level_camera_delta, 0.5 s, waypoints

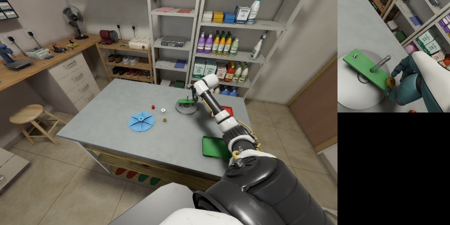R 186 538 644, 1 100 0, -16 1 99, 16, tips 15 24 125, 15 69 125, 7 42 70, -10 40 61, -21 39 56. Base. Head -33 45. Camera 1460, 1 73 69, 100 -1 0

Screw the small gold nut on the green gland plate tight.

R501502501500404501499t501501500i500499500m500501503r500500505l500499503 B500500500
